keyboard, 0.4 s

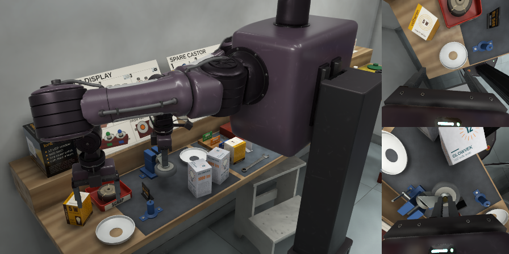R -99 698 1051, -1 100 0, 13 0 -99, 12. L -269 658 795, 0 100 0, 96 0 28, 96. Base. Camera 810, 0 47 88, 100 1 0

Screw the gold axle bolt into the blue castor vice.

R> a2 e2 x12
